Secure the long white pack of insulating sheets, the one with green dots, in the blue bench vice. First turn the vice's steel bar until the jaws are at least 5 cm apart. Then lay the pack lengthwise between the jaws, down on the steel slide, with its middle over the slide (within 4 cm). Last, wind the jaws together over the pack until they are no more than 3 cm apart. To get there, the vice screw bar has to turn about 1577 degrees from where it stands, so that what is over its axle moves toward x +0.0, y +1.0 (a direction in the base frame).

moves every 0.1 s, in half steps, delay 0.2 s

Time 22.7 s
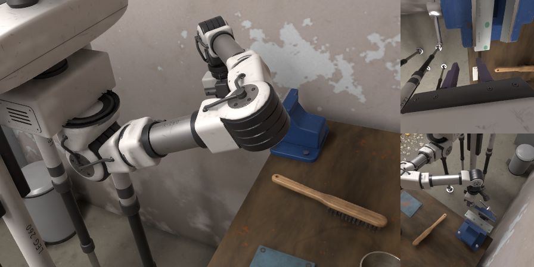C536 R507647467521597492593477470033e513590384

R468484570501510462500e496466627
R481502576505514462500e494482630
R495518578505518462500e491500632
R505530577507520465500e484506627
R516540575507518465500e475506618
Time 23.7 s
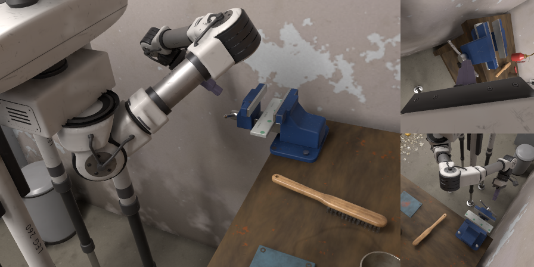C536 R501651503575564481551427455000e508583446

R537510495493500479500
R538502487495498489500
R537500481
R531500482
R520500491
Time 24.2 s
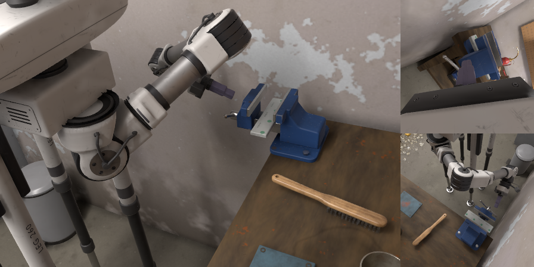C536 R510655505587544476532415458000e505587455

hold
hold
R500500498
hold
hold
hold
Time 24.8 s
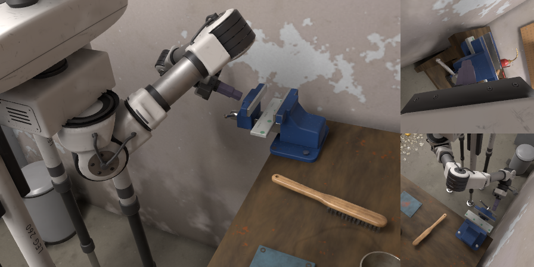C536 R515655503587544477532415458000e506586451

R489490480
R476486456
R465500432e502480474
R459526419e502492484
R465562430e509522505
R480594455e514556530
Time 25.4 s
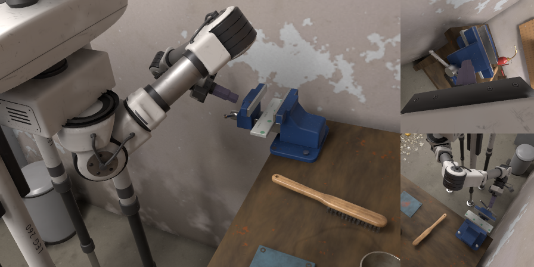C536 R510654495587544477532415458000e507583447

R501614494
R519606535
R538570576
R549530596
R547470594
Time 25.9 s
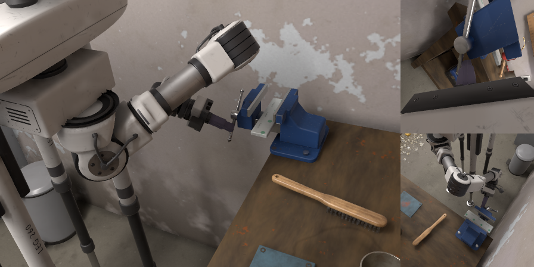C536 R509676490588542476530414458000e509597456

R540424576
R523394540
R503384492
R480404445
R462440414e493438447
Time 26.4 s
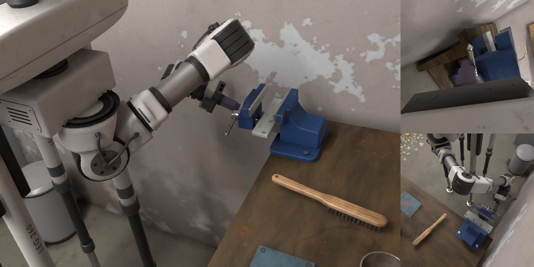C536 R517667505586545476533415458000e506591456

R455502405
R461552416
R476590444
R492610483
R518602533
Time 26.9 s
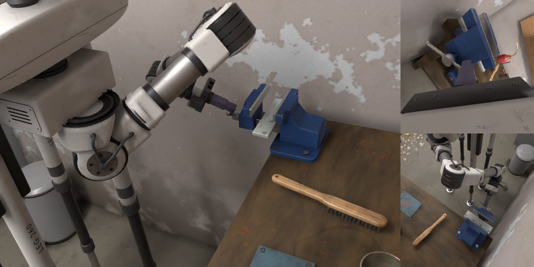C536 R509659488587543478531415458000e507582446

R537580570
R547534594
R549482598
R540428576
R527398550
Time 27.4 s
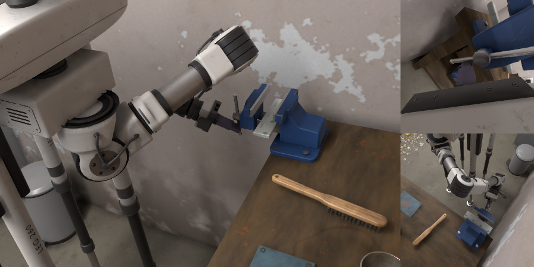C536 R514678495587543476531414459000e508597457

R505388497
R483398451e486416443
R465436416
R455492403
R460548415
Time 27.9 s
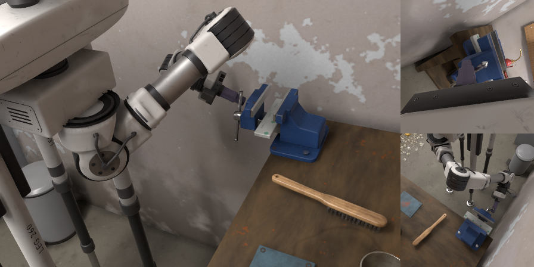C536 R516657500586544477532415458000e505582450

R471586437
R491608480
R514608526
R535580568
R547544594
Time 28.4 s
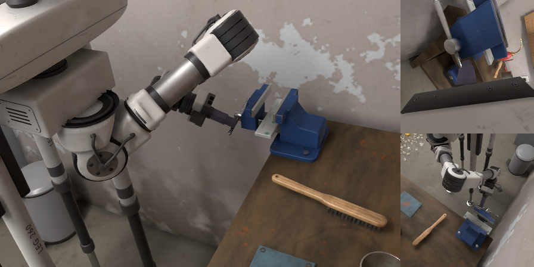C536 R509668484588542477531414458000e508587449

R549486596
R543436583
R527402550e480432481
R509382505
R487400464
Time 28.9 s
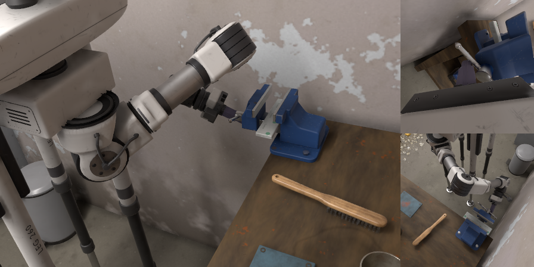C536 R518673502586544475532415459000e507594457

R478424444
R482468457
hold
R498500500
hold
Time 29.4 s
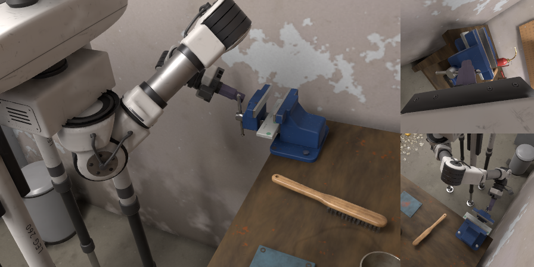C536 R516653496587543477531415458000e504577446

R497502495
R485510465
R469526437
R466562428
R472592441
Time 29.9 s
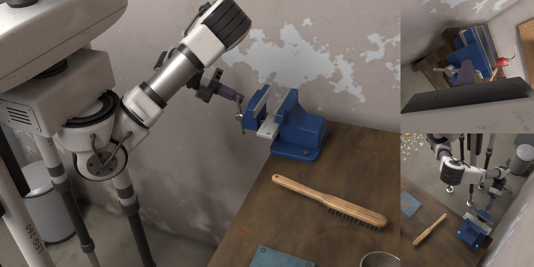C536 R515653493587543477531415458000e504577445

R493610481
R513606524
R535578570
R547542594
R549482596
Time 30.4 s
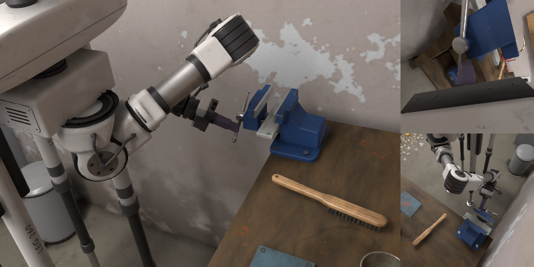C536 R512675487588542476530414458000e509593454

R541430579
R526396544
R504384499
R479402449501498496500
R464436414
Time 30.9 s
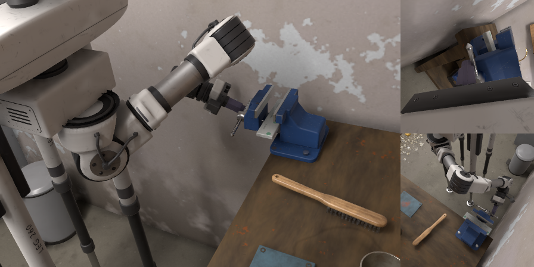C536 R520668503586545476533415459000e506589454

R456500401e510486459
R460552410
R476590442
R493610481
R518602533
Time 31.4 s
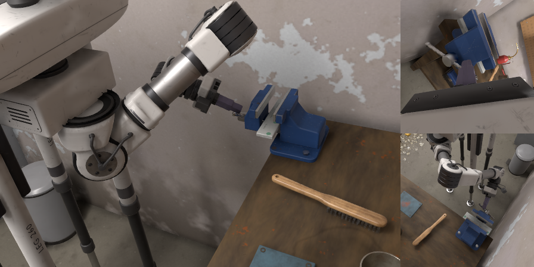C536 R512661484588543478531415458000e508583445

R537582570
R547534594
R549480598
R538426576
R525394548
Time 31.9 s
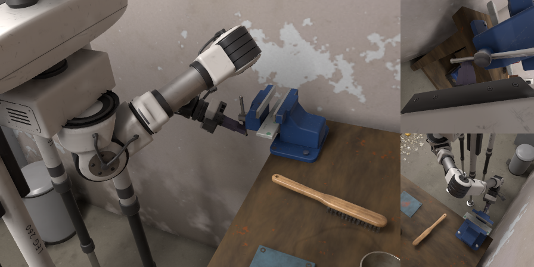C536 R517678493587542475530414459000e509596454

R501386492e482414453
R479400447e495430435
R462444412e514468433
R456502401e523502453
R463556416e517522492
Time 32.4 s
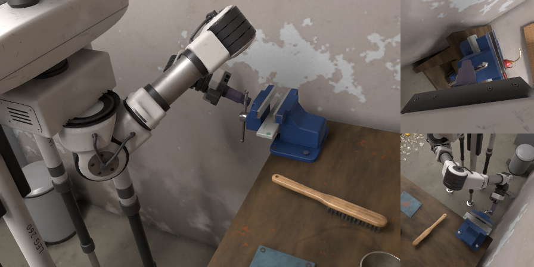C536 R520657498587544477532415458000e506582447

R474592442e512544528
R495610489
R519606535
R540574576
R549534598
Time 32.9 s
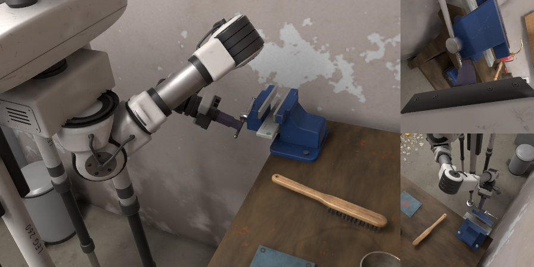C536 R513669482588542477530414458000e511589446

R547470594
R538424574e489466494
R521394537e490442470
R503384492
R484404453
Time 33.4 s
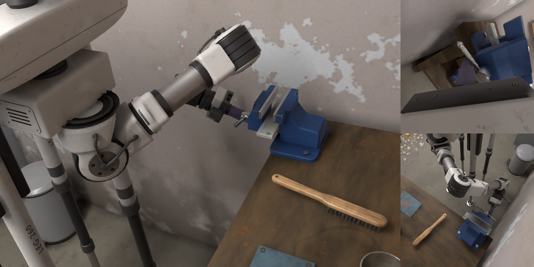C536 R522672500586544475532414459000e509594453

R471436433
R471478437
R480498457
R489504476
R495502491
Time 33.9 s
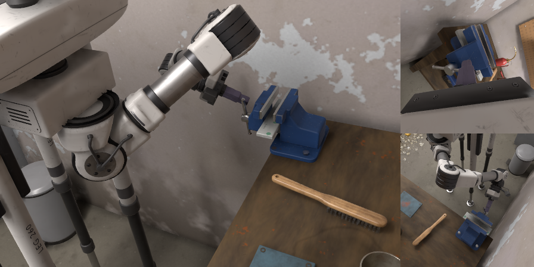C536 R518653491587543477532415459000e508580440

hold
hold
R498502498
R497504493
R495506489
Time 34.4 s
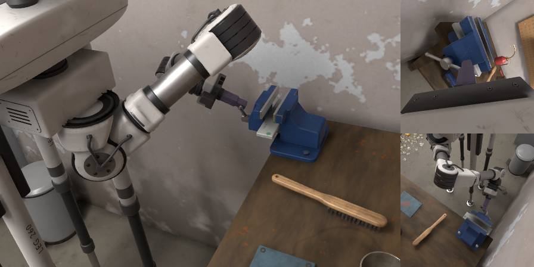C536 R517654488587543477531414459000e508579439

R493508489
R493506489
R493506489
R493506489
R500498500500500500500
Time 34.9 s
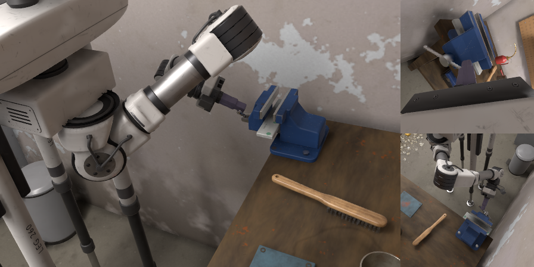C536 R516655486587543477531415459000e508580439

hold
hold
hold
hold
hold
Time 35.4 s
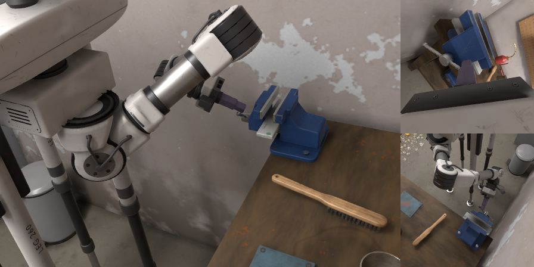C536 R516655486587543477531415459000e508580439

R495498503500502502500
R488496510
R473496518
R456498524
R448498527e481506548
R450500525e475498549
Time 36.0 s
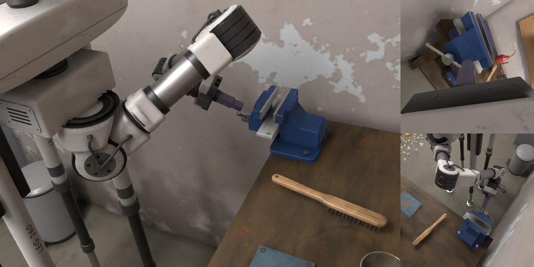C536 R513654487587544476532415458000e508580441

R467500516e481496532
hold
R500500500
hold
R499500504500500500540
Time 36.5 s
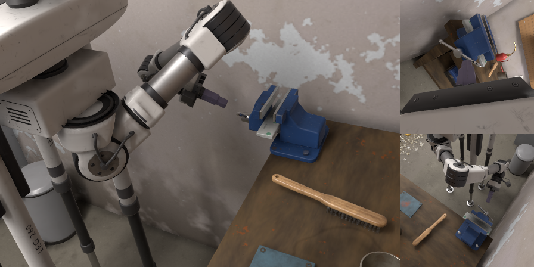C536 R504654492587543476531415458000e504581450

R492500513500500500540
R486500524500500500540e486500524
R483500532500498500540e482498530
R483500532500500500540e482500530
R484500530500500500540e482502528
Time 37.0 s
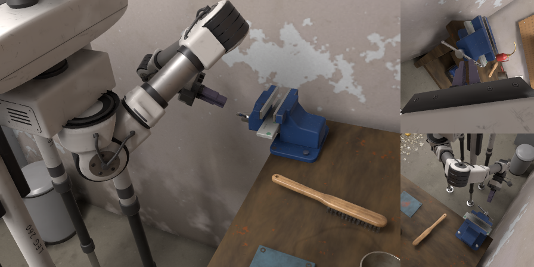C536 R502654495587544476532415458016e503581453

R486500526500500500540e484502524
R492500517500500500540
R497500506500500500536
hold
hold
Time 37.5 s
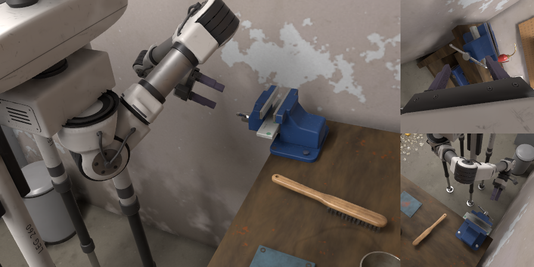C536 R499654502587543476531415459095e499581459

hold
hold
hold
hold
hold
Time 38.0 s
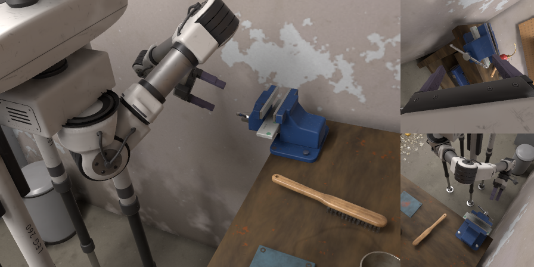C536 R499654502587543477532415459110e499581459

hold
hold
hold
hold
hold
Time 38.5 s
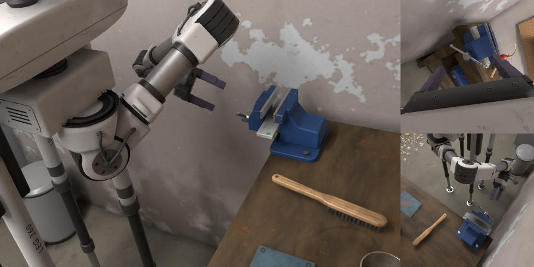C536 R499654502587543477532415459110e499581459

done
